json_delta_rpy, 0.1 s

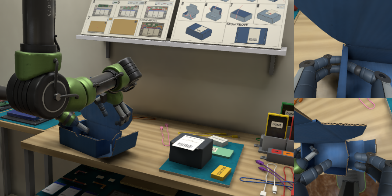R 462 -90 950, 32 19 -93, 0 -98 -20, 48, tips 0 -33 130, 12 33 131, -12 32 131. L 517 113 838, 72 -1 -69, -3 -100 -2, 4, tips 0 11 127, 12 -10 129, -12 -10 130. Base. Camera -387 -789 1308, 81 53 -24, 56 -83 5

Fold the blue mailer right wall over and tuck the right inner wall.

{"left": {"grip": 0.00}}
